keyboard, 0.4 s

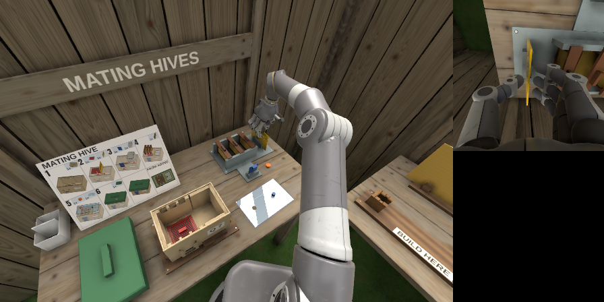R 182 652 766, -11 99 7, -86 -6 -52, 18, tips 0 -21 176, 30 20 178, 0 20 178, -30 19 178. Base. Head 9 47. Camera 1566, 0 73 68, 100 0 0

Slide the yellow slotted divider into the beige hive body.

> x9 thumb 0 5 0 index 0 -3 0 middle 0 -5 0 ring 0 -5 0
